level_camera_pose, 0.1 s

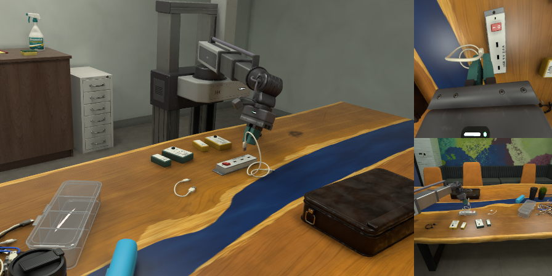R 165 440 1247, -27 93 -25, -68 0 74, 6. Base. Camera 545, 2 33 94, 100 -6 0
R541610562473593475432500574006 B500500500

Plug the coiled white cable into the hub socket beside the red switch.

R541610562472593475432500574000
